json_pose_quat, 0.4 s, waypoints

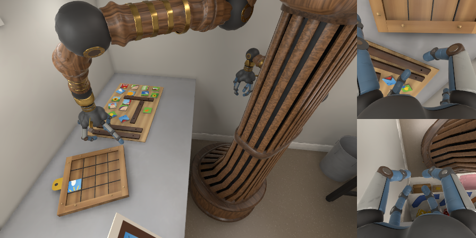R 265 -241 23, 0 0 -100, 1 100 0, 50, tips 0 -35 178, 35 0 179, 0 35 179, -35 0 179. L 372 744 66, 0 0 -100, -49 87 0, 53, tips 0 36 166, 146 0 158, 0 -36 166, -146 0 157. Base. Camera -362 755 785, 59 -41 -70, -56 -83 2
{"right": {"position": [0.265, -0.241, 0.023], "rotation": [0.002, -0.004, -1.000, 0.000], "gripper": 0.050, "thumb": [0.000, -0.035, 0.178], "index": [0.035, 0.000, 0.179], "middle": [0.000, 0.035, 0.179], "ring": [-0.035, 0.000, 0.179]}, "left": {"position": [0.372, 0.744, 0.066], "rotation": [0.001, -0.251, 0.968, -0.002], "gripper": 0.053, "thumb": [0.000, 0.036, 0.166], "index": [0.146, 0.000, 0.158], "middle": [0.000, -0.036, 0.166], "ring": [-0.146, 0.000, 0.157]}, "base": [0.000, 0.000, 0.000]}

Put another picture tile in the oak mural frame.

{"right": {"position": [0.266, -0.241, 0.023], "rotation": [0.002, -0.004, -1.000, -0.001], "gripper": 0.049, "index": [0.034, 0.000, 0.179], "middle": [0.000, 0.034, 0.179], "ring": [-0.034, 0.000, 0.179]}, "left": {"position": [0.490, 0.633, 0.067], "rotation": [0.002, -0.033, 0.999, -0.002], "gripper": 0.052, "thumb": [0.000, 0.035, 0.165], "ring": [-0.145, 0.000, 0.158]}, "base": [0.000, 0.000, -0.001]}
